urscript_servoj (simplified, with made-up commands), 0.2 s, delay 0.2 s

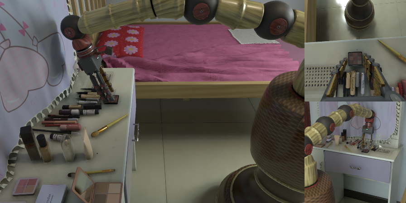R joints -39 74 -5 37 -2 92 -4, 627 479 38, -23 -23 -95, -69 72 -1, 55. Torso joints 102. Camera -75 952 607, 56 -57 -59, -72 -70 0
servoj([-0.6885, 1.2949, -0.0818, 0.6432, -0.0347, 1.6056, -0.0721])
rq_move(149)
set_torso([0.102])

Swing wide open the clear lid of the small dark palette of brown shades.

servoj([-0.6882, 1.2996, -0.0837, 0.6372, -0.0349, 1.6113, -0.0724])
rq_move(121)
